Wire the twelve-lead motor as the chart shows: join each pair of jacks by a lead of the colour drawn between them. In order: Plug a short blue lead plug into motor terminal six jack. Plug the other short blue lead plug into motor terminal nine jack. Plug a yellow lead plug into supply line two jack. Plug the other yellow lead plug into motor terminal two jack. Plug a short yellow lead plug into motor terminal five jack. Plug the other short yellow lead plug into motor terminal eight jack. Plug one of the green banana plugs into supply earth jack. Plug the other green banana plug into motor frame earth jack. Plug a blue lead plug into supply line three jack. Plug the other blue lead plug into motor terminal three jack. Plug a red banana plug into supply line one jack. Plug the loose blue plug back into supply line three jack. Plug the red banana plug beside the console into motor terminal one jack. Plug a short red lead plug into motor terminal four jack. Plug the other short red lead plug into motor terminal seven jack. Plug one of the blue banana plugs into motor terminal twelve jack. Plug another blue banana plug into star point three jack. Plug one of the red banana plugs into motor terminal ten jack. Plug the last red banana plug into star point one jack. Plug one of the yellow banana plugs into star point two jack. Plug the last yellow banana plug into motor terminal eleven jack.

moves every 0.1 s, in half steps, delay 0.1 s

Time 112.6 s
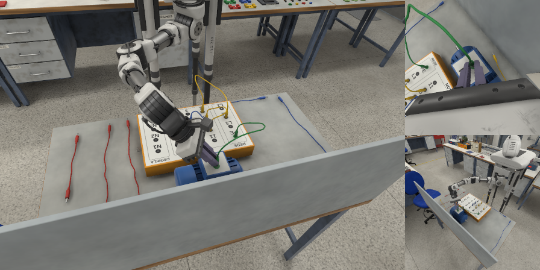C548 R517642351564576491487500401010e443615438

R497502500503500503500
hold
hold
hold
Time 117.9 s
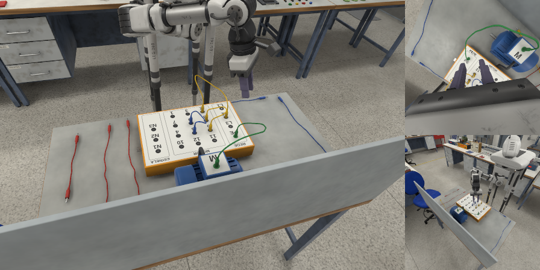C548 R541613396520597491457500409030e449585443

R577516587521524533500e603476474
R574524584521524533500e606472483
R574530584524524533500e609482485
R570538583525526531500e606496485
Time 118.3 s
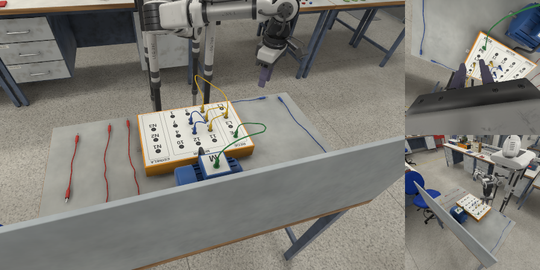C548 R556616413497600502443500418030e470579437

R567548580527526530500e602510487
R563556578528524529500e596524487
R560562576529524527500e592534488
R559564574529524527500
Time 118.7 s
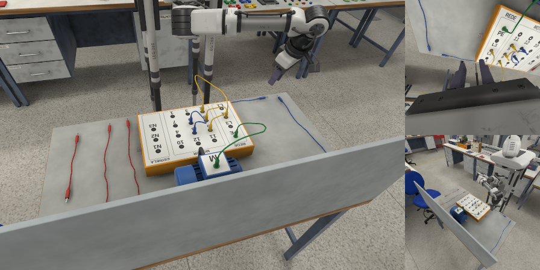C548 R569626430478595522429500430030e491581435

R559568574529524524500
R559568574530524521500
R559570574531524520500
R560570576530524519500e566566499
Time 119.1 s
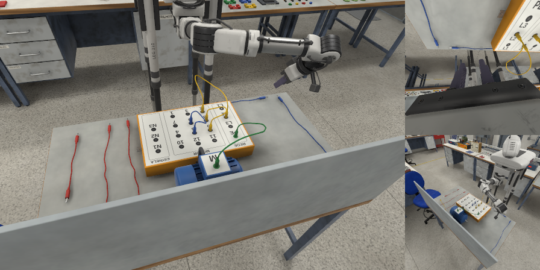C548 R580639444469584544418500443030e507591433

R562572577528522517500e562568503
R562572577528520514500e558566508
R563574578527518513500
R562576577524518510500
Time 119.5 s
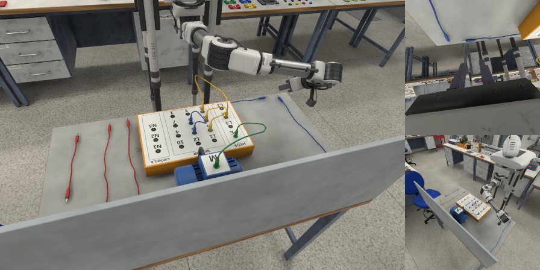C548 R592654460467569564411499455030e520605434

R559580577523516509500
R552580570518514507500
R542578557514510506500e535556522
R529570541508508503500
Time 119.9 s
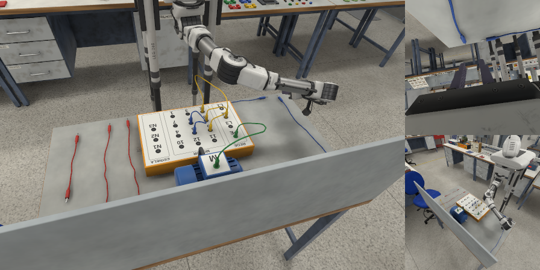C548 R604670475470557577407499464030e531620437

R514558526
R506544514501502499500
R500522506
hold
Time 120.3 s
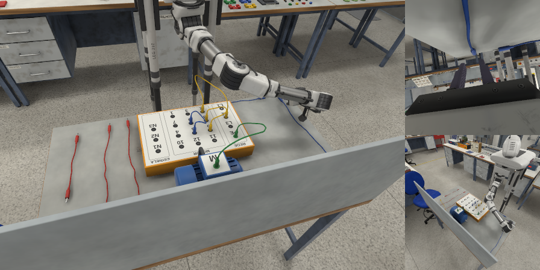C548 R606681480472554579406499467030e534628440

hold
hold
hold
R490514504500500500494
R480526511
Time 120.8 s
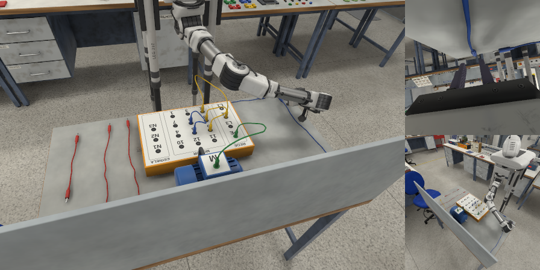C548 R606681480472555579406500467030e534628440

R481534515
R491530514501500499500
R497520508
hold
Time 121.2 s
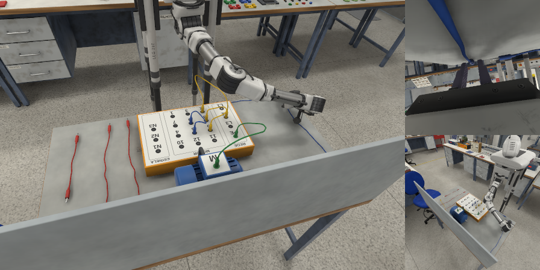C548 R603687483472554579406500467024e532631439

hold
R500502500500500500476
hold
hold
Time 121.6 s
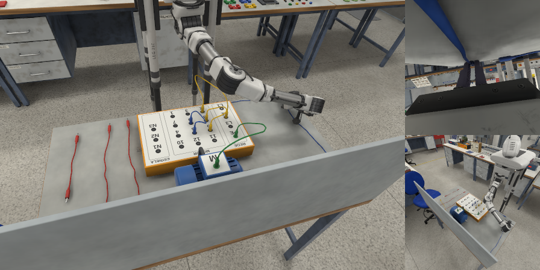C548 R603687483472554579406500467011e531632439

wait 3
R497474497e490478493
R489446489497500500500e486460486
R468422464487494496500e461434474
R448418444477488491500e448420470
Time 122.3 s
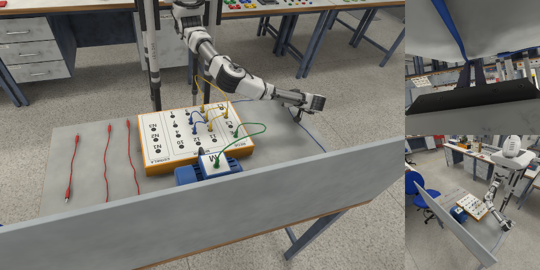C548 R602683482472555579406500467011e530628437

R434428430468484487500e435406471
R430442429461480483500
R431456433455476480500
R434460436455476477500
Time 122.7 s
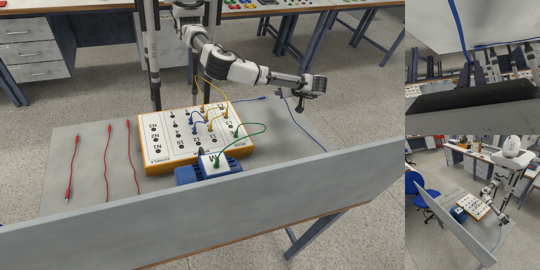C548 R590669469471572563409501458011e518611432

R437464441455476474500e418414496
R437466444455476471500
R437466447454474470500e398434505
R437468447456474467500e385468503
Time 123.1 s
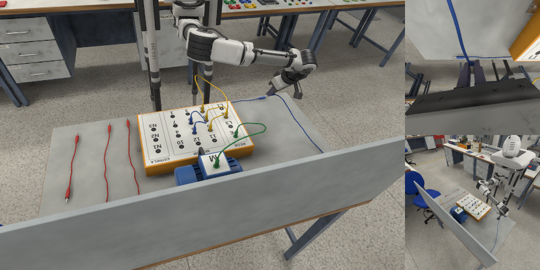C548 R578661457478592533418501443011e501594431

R437468447458476466500e373482507
R434470447459476464500e363484517
R430474446461476463500e353490530
R427476443464476460500e340506542
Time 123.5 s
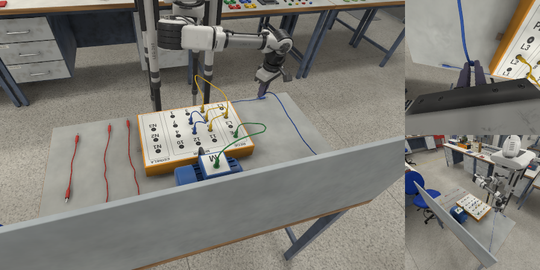C548 R565655446498600502430500429011e476589432

R421482437466476460500e328534554
R417486433469478460500e327556569
R413496426473480462500e331582585
R410508423476482464500e351596596
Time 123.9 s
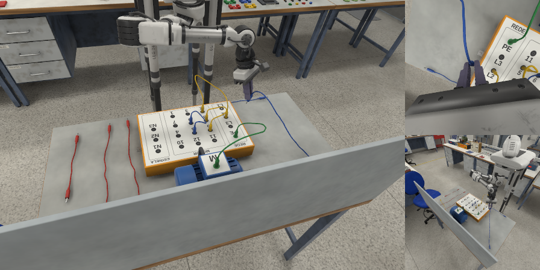C548 R550651434527594481443500418011e443594443

R426534433482486473500e389596584
R445556450487492484500
R472564471
R489554489499500499500
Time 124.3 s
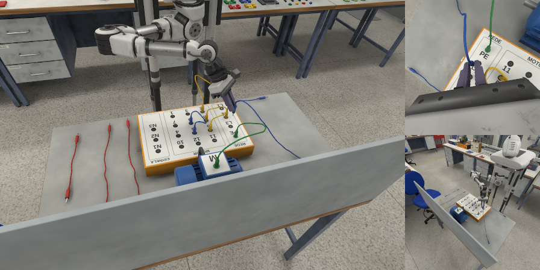C548 R535657422547584474452500412011e419612459

R497532497
hold
R500502500500500500500
hold
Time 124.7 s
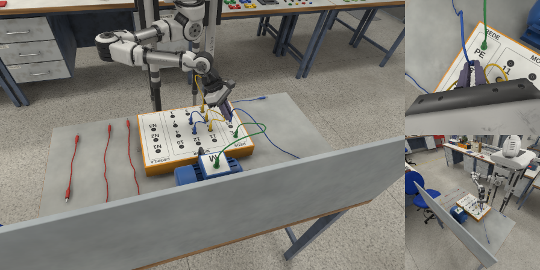C548 R534664420548584474452500412011e418618460

hold
hold
hold
hold
R501502499
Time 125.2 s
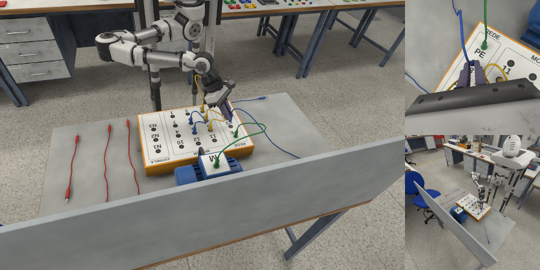C548 R534664420548584474452500412011e418618460

R504504499
R507508499
R507508499
R506510497
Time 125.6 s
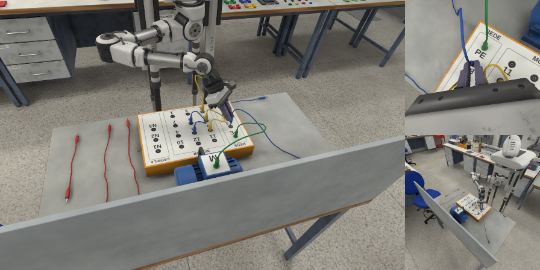C548 R535665420548584474452500412011e419618459

R501512499
R500512500
R500512500
R500512500
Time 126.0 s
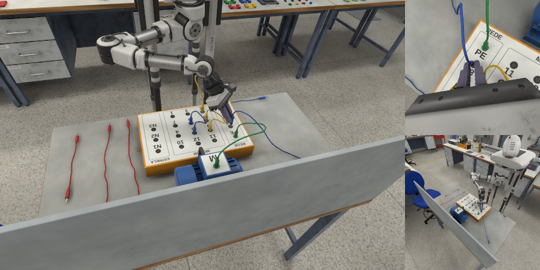C548 R535667420548584474452500412011e419619459

R500512500
R500514500
R500518500
R500518500e501502499
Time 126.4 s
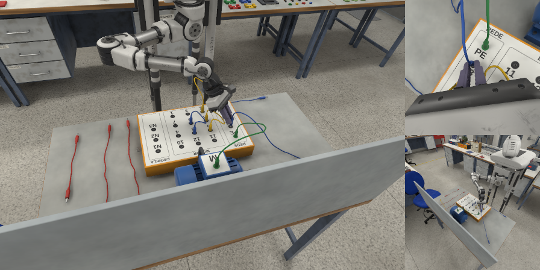C548 R535669420548584473452499412011e419621459

R500516500e501500499
R500520500
R500524500
R500528500
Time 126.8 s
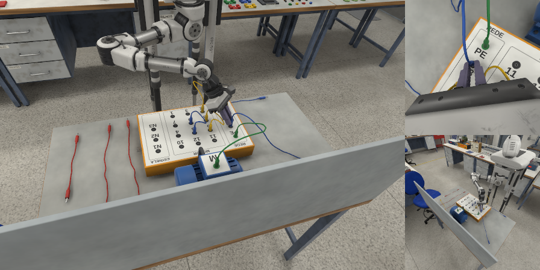C548 R535670420549583473452499412011e419621459

R500528500
R500528500
R501502499500500500500
R500502500503500503500
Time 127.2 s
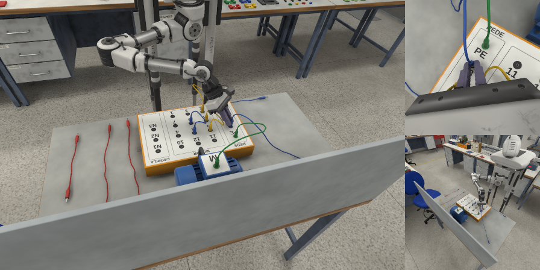C548 R535672420550582472452499412011e418623460

R500502500
hold
hold
hold
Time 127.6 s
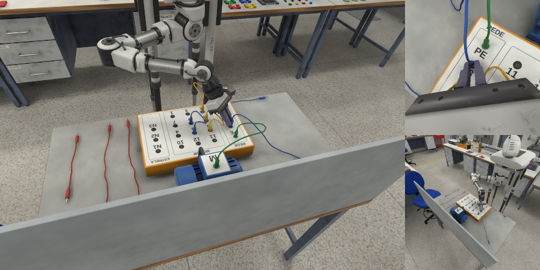C548 R535671419549583473452499412011e419622459

R499502501503500503500
hold
hold
hold
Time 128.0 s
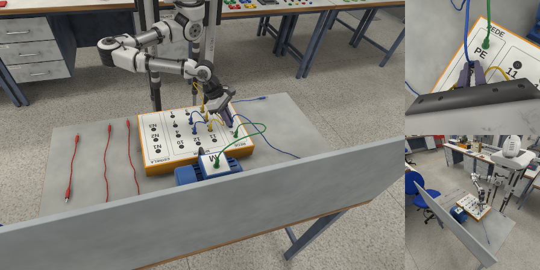C548 R535671419548583473452499412011e419622459

hold
hold
hold
hold
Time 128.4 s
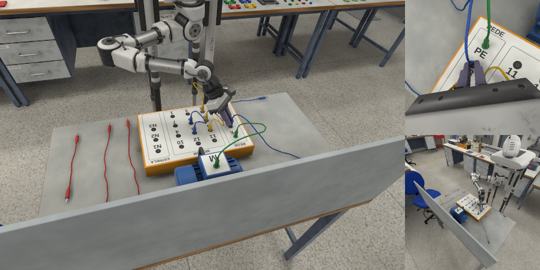C548 R535671419548583473452499412011e419622459

hold
hold
hold
hold
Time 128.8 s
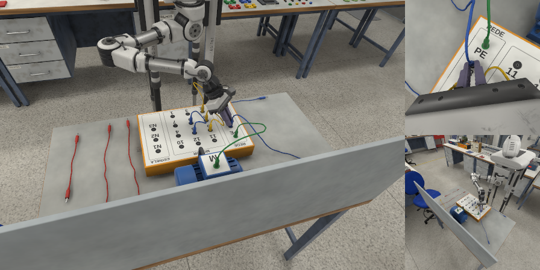C548 R535671419548583473452499412011e419622459

hold
R500500500
R500498500501500501519
hold
hold
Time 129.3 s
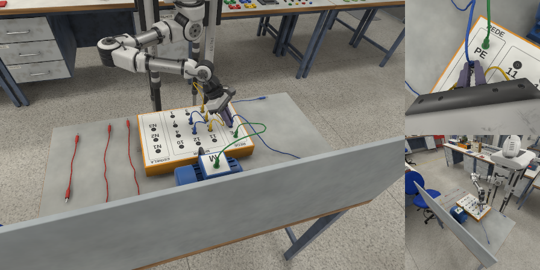C548 R535671419548584474452500412011e419622459

hold
hold
hold
R497496500
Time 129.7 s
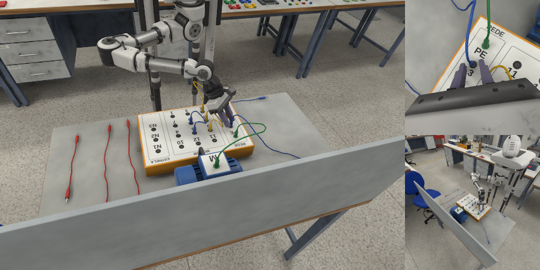C548 R535671419548584474452500412030e419621459

R490476504
R483450508500498500500
R477426514501488504500
R473416515504476510500e491444514
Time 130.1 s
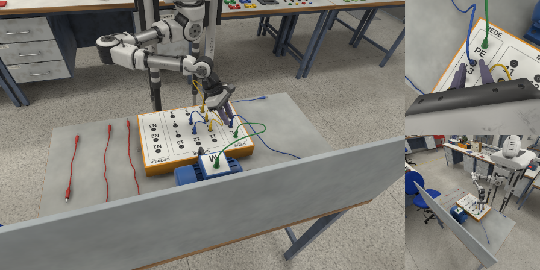C548 R534667420548584474453500412030e418619460

R479424513507460518500e509442494
R486436508508450523500e526452475
R499448504507446524500e543460458
R507454499503444525500e550462451
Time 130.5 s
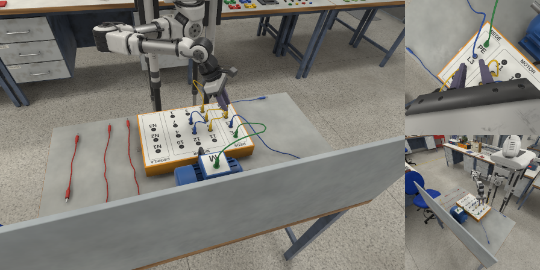C548 R529651423543590489475500403030e419609460

R517460494501444527500e564462443
R526464492498444527500e574460441
R534470489497446525500e581460443
R540476483494448525500e585462447
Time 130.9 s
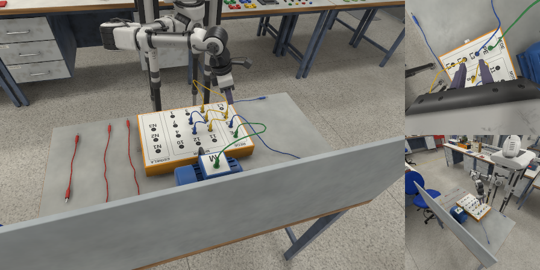C548 R532643422527596504514500401030e431601449

R547480479493454521500e588466453
R550484479493462515500
R534490486496478510500
hold
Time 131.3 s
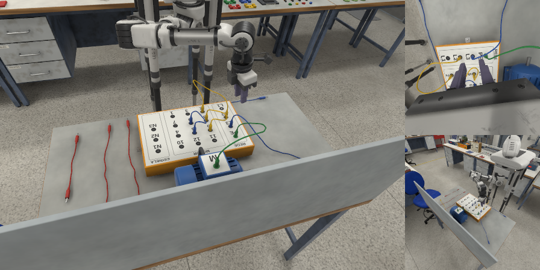C548 R541638418511599506545501411030e448595440

hold
R499500499499500499500
hold
R500500500
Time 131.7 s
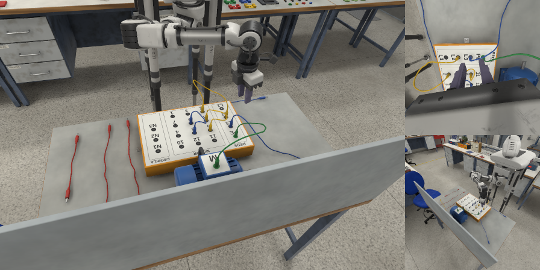C548 R542638417509599506548501412030e450594439

R513506496499496501500
R533516488497490506500
R557528478494478511500
R572534471489466517500e596496467
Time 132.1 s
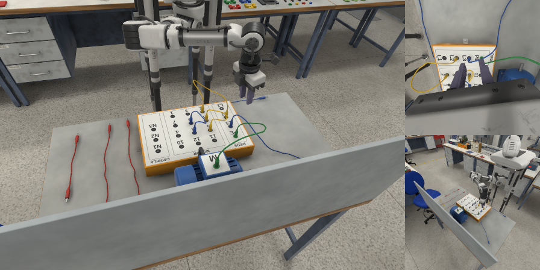C548 R545639416508600505551500414030e454594437

R577536470483456520500e604494471
R572534471480450520500e598492480
R567532474477448517500e588494487
R564528474474448517500
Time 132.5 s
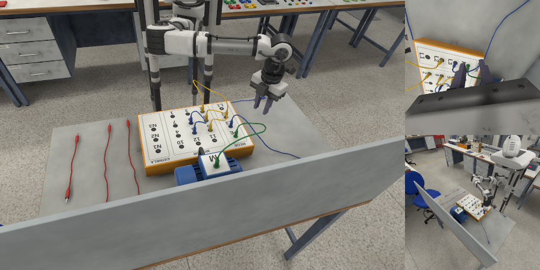C548 R559646411495600496573501431030e473594431

R560526475473448515500
R557526478473448512500
R554526478470448510500e542496500
R553526479470448507500e533496502
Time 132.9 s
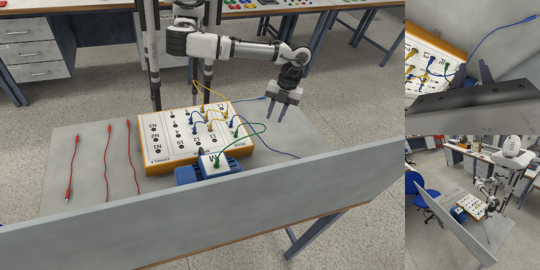C548 R572651406489596476592501461030e487593430

R553524479470448504500e524496502
R553524479470448501500e513506499
R553522479469448500500e506508497
R553524479469448497500e500510497
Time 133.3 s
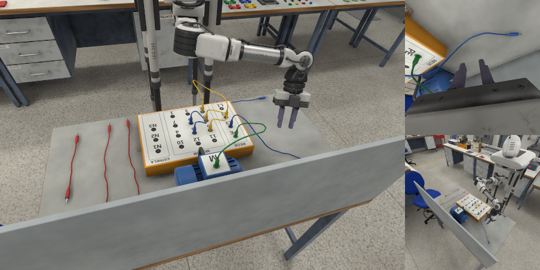C548 R582656401498589455600500497030e493593430

R554524478470448493500
R554526475470448490500
R557526475472448488500
R560526475473448487500
